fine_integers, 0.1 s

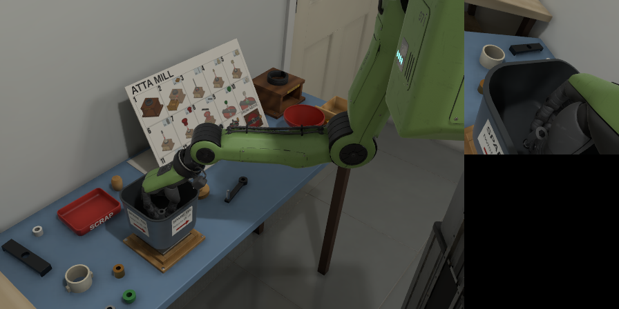R 521 -182 96, 0 0 -100, 100 -7 0, 9, tips 15 35 124, 24 59 125, 6 59 125, -10 40 62. Base. Camera 332 585 861, 3 -79 -61, -100 -6 2
52122,-18156,9587,-22970,-21423,13,943,1533,3456,12397,2365,5912,12539,643,5885,12518,-992,4015,6225,0,0,0

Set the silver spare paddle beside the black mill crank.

52169,-18203,13968,-23060,-21326,2,0,1636,5029,11845,2193,5042,12240,602,5053,12141,-992,4015,5924,-10,0,-5
